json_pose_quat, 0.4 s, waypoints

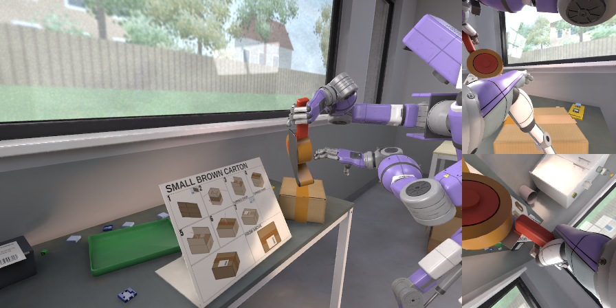R 663 -5 418, 96 -22 -18, 12 88 -46, 0, tips 35 65 102, 20 39 69, 5 37 67, -9 34 62. L 417 -222 206, 44 -62 -64, -85 -6 -52, 96, tips 14 36 107, 21 -129 107, 4 -131 109, -13 -130 105. Base. Camera 816 808 477, 1 -98 -22, -100 -1 2
{"right": {"position": [0.663, -0.005, 0.418], "rotation": [0.602, -0.099, 0.761, -0.222], "gripper": 0.000, "thumb": [0.035, 0.065, 0.102], "index": [0.020, 0.039, 0.069], "middle": [0.005, 0.037, 0.067], "ring": [-0.009, 0.034, 0.062]}, "left": {"position": [0.417, -0.222, 0.206], "rotation": [0.042, 0.596, -0.684, 0.420], "gripper": 0.096, "thumb": [0.014, 0.036, 0.107], "index": [0.021, -0.129, 0.107], "middle": [0.004, -0.131, 0.109], "ring": [-0.013, -0.130, 0.105]}, "base": [0.000, 0.000, 0.000]}

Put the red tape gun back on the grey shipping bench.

{"right": {"position": [0.674, -0.018, 0.457], "rotation": [0.590, -0.103, 0.788, -0.140], "thumb": [0.033, 0.068, 0.100], "index": [0.020, 0.045, 0.052], "middle": [0.005, 0.046, 0.061], "ring": [-0.011, 0.042, 0.048]}, "left": {"position": [0.438, -0.183, 0.244], "rotation": [-0.195, 0.567, -0.719, 0.353], "thumb": [0.015, 0.037, 0.106], "middle": [0.004, -0.131, 0.108], "ring": [-0.013, -0.131, 0.105]}}
